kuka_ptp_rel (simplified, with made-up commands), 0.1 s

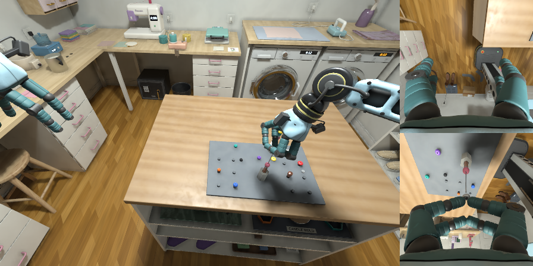R joints 105 54 -105 102 -63 73 33, 464 -159 170, -7 37 -93, -98 -18 0, 2, tips 19 -9 110, 19 9 109, -19 6 108, -19 -6 108. L joints 3 116 18 108 121 -100 114, 375 381 323, 0 0 -100, 0 -100 0, 112, tips 19 66 131, 19 -66 131, -19 -66 131, -19 66 131. Torso joints 722. Base. Camera 134 8 563, 69 6 -72, 9 -100 0

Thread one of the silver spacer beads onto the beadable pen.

R: PTP_REL {A1 -0.18, A2 0.03, A3 -0.07, A4 0.00, A5 -0.13, A6 -0.16, A7 -0.09}
R: GRIP(0.0)
